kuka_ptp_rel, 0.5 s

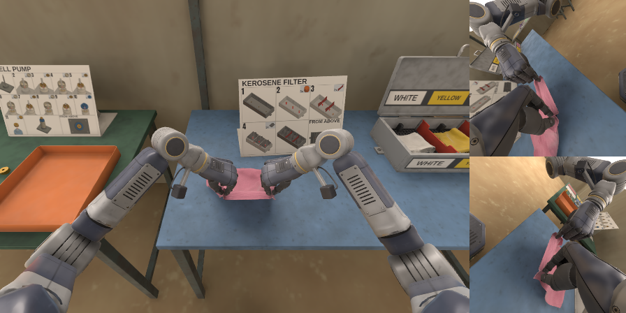R joints 41 49 -59 92 74 -88 -58, 480 -111 97, 15 0 -99, -1 100 0, 0, tips 14 39 125, 16 52 126, 7 45 63, -10 43 56, -22 42 51. L joints 30 52 -62 90 71 -81 -48, 480 30 97, 14 0 -99, 0 100 0, 0, tips 14 -38 125, 16 -53 126, 6 -45 63, -10 -43 56, -22 -41 51. Torso joints 552. Base. Head 0 45. Camera 115 0 615, 70 0 -71, 0 -100 0

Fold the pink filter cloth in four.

R: PTP_REL {A1 0.52, A2 -1.24, A3 -0.71, A4 0.83, A5 -0.60, A6 0.01, A7 0.29}
R: GRIP(0.2)
L: PTP_REL {A1 1.43, A2 -0.70, A3 -1.40, A4 0.79, A5 0.26, A6 0.36, A7 -0.03}
SET_torso({t1 1.1})
